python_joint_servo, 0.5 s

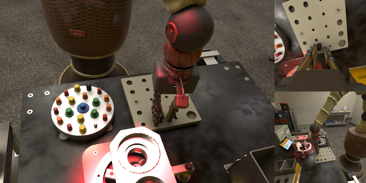R joints -33 32 33 77 0 38 -157, 561 341 40, 0 0 -100, -16 99 0, 24. Torso joints 143. Base. Camera 920 265 547, -65 0 -76, -10 99 8
arm.servo_j([-0.569, 0.554, 0.583, 1.340, 0.003, 0.660, -2.732])
arm.gripper.move(0.024)
torso.move(0.143)
base.move(0.000, 0.000, 0.000)

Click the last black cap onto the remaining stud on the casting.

arm.gripper.move(0.000)
